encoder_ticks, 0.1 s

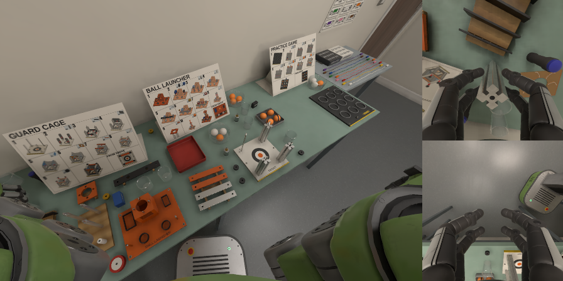R joints 70 -7 92 30 113 156 -76, 229 -611 191, 0 0 -100, -47 88 0, 29, tips 19 -23 146, 18 23 147, -18 23 147, -18 -23 147. L joints 66 41 27 31 42 -123 -73, 317 734 89, 0 0 -100, -65 76 0, 29, tips 18 23 146, 18 -22 147, -18 -22 147, -18 23 147. Torso joints 721. Base. Camera 105 -3 737, 58 -4 -81, -6 -100 0
2850,1969,3100,2392,3333,3824,1189,29,19,-23,146,18,23,147,-18,23,147,-18,-23,147,2801,2515,2355,2397,2531,651,1218,29,18,23,146,18,-22,147,-18,-22,147,-18,23,147,721,0,0,2048

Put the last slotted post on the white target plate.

2850,1968,3100,2393,3333,3824,1189,30,18,-23,147,18,23,147,-18,23,146,-18,-23,147,2801,2513,2352,2400,2526,659,1214,30,18,23,147,18,-22,147,-18,-22,147,-18,23,147,721,0,0,2048
